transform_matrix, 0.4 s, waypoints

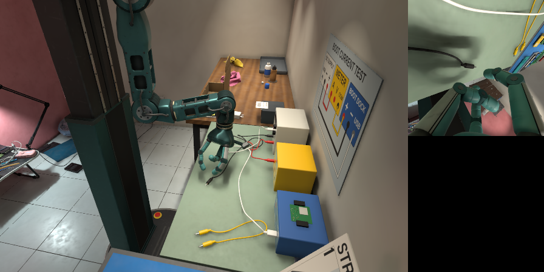R 293 -23 54, -20 -61 -77, -23 -73 64, 37, tips 0 29 107, 22 13 152, -22 13 153. Base. Camera 447 -690 629, -22 81 -54, 97 25 -2
matrix: 0.952 -0.234 -0.198 0.293 -0.307 -0.733 -0.607 -0.023 -0.003 0.639 -0.769 0.054; gripper: 0.037; thumb: 0.000 0.029 0.107; index: 0.022 0.013 0.152; middle: -0.022 0.013 0.153
base: 0.000 0.000 0.000

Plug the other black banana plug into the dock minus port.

matrix: 0.943 -0.256 -0.212 0.295 -0.332 -0.717 -0.613 -0.023 0.004 0.648 -0.761 0.007; index: 0.023 0.014 0.151
